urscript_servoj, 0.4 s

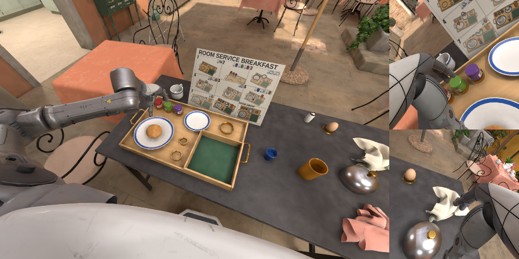R joints -19 78 10 127 43 -74 69, 464 -585 1007, -1 0 -100, 81 -59 0, 104, tips 9 -10 133, 26 112 135, 7 113 135, -11 43 72. L joints 25 68 -41 127 39 -65 51, 571 309 940, -1 0 -100, -98 20 1, 99, tips 9 6 134, 26 -109 135, 7 -108 135, -11 -44 71. Torso joints 769. Base. Head 14 54. Camera 124 17 1458, 56 14 -81, 25 -97 0
servoj([-0.3345, 1.3698, 0.1763, 2.2102, 0.7430, -1.2994, 1.2082]) # right
rq_move(0) # right
set_thumb([0.009, -0.010, 0.133]) # right
set_index([0.026, 0.112, 0.135]) # right
set_middle([0.007, 0.113, 0.135]) # right
set_ring([-0.011, 0.043, 0.072]) # right
servoj([0.4445, 1.1819, -0.7092, 2.2211, 0.6737, -1.1324, 0.8987]) # left
rq_move(13) # left
set_thumb([0.009, 0.006, 0.134]) # left
set_index([0.026, -0.109, 0.135]) # left
set_middle([0.007, -0.108, 0.135]) # left
set_ring([-0.011, -0.044, 0.071]) # left
set_torso([0.769])
set_base([0.000, 0.000, 0.0000])
set_head([0.2505, 0.9489])

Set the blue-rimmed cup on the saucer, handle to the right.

servoj([-0.3364, 1.3692, 0.1784, 2.2107, 0.7436, -1.2990, 1.2075]) # right
set_index([0.026, 0.113, 0.135]) # right
servoj([0.5651, 1.0138, -0.7370, 2.0698, 0.5592, -1.3452, 1.0973]) # left
rq_move(12) # left
set_thumb([0.010, 0.007, 0.134]) # left
set_base([0.000, 0.000, -0.0001])
